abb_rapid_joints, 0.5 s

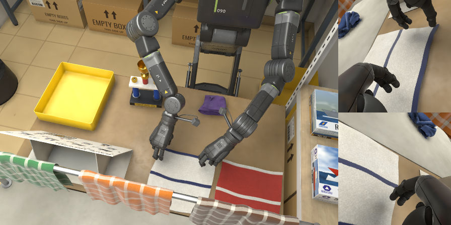R joints 94 21 -131 71 59 -47 96, 630 -197 46, 2 -1 -100, 94 -35 2, 60, tips 14 9 124, 24 84 126, 6 84 126, -10 40 66, -22 40 59. L joints 59 2 -46 44 55 -57 -28, 633 -4 46, 2 -1 -100, -63 78 -2, 61, tips 15 -9 124, 25 -84 126, 6 -85 126, -10 -40 66, -21 -39 59. Torso joints 347. Base. Camera 1158 -102 1173, -53 -8 -84, -16 99 1
T_ROB_R: MoveAbsJ [93.7,21.3,-130.6,71.0,58.7,-46.7,96.0], vmax, fine, tool0;
T_ROB_R: g_MoveTo 59.6;
T_ROB_R: Set_thumb [14.2,9.4,124.1];
T_ROB_R: Set_index [24.5,84.0,126.0];
T_ROB_R: Set_middle [5.7,83.9,125.8];
T_ROB_R: Set_ring [-9.7,40.2,65.7];
T_ROB_R: Set_little [-21.9,39.9,58.7];
T_ROB_L: MoveAbsJ [59.0,2.0,-45.6,43.8,55.0,-56.6,-27.9], vmax, fine, tool0;
T_ROB_L: g_MoveTo 60.8;
T_ROB_L: Set_thumb [14.9,-8.7,124.2];
T_ROB_L: Set_index [25.0,-84.2,125.9];
T_ROB_L: Set_middle [5.6,-84.8,125.8];
T_ROB_L: Set_ring [-9.7,-40.1,65.6];
T_ROB_L: Set_little [-21.0,-38.9,59.1];
Set_torso [346.8];
Set_base [0.0,0.0,0.0];

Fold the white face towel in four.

T_ROB_R: MoveAbsJ [88.7,21.6,-125.5,67.5,55.7,-47.5,93.6], vmax, fine, tool0;
T_ROB_R: g_MoveTo 57.9;
T_ROB_R: Set_thumb [14.7,10.1,124.2];
T_ROB_R: Set_index [24.1,82.7,124.8];
T_ROB_R: Set_middle [6.2,83.0,125.3];
T_ROB_R: Set_ring [-9.7,40.2,65.8];
T_ROB_R: Set_little [-20.9,38.8,59.7];
T_ROB_L: MoveAbsJ [59.5,-0.2,-45.2,37.4,55.8,-53.5,-31.1], vmax, fine, tool0;
T_ROB_L: g_MoveTo 59.2;
T_ROB_L: Set_thumb [14.9,-9.9,124.7];
T_ROB_L: Set_index [23.8,-84.1,125.7];
T_ROB_L: Set_middle [6.8,-83.8,125.7];
T_ROB_L: Set_ring [-9.7,-40.1,65.7];
T_ROB_L: Set_little [-20.9,-39.4,59.5];
Set_base [-0.2,-0.1,0.0];
